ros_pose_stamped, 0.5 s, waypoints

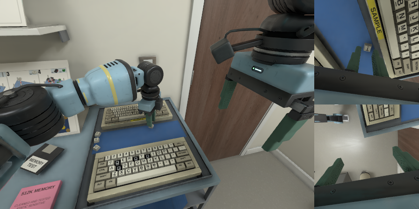R 389 -175 231, -1 0 -100, 97 22 -1, 110. L 593 25 43, -1 0 -100, 94 -35 -1, 25. Camera 199 0 401, 82 0 -57, 0 -100 0
right_pose: {position: {x: 0.3889, y: -0.1751, z: 0.2311}, orientation: {x: -0.623, y: -0.782, z: 0.001, w: 0.002}}
right_gripper: {position: 0.1097}
left_pose: {position: {x: 0.5926, y: 0.0252, z: 0.0433}, orientation: {x: -0.823, y: -0.568, z: 0.003, w: 0.003}}
left_gripper: {position: 0.0250}

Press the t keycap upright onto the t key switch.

right_pose: {position: {x: 0.3886, y: -0.1749, z: 0.2313}, orientation: {x: -0.623, y: -0.782, z: 0.001, w: 0.002}}
left_pose: {position: {x: 0.5946, y: 0.0251, z: 0.0404}, orientation: {x: -0.820, y: -0.572, z: -0.001, w: 0.002}}
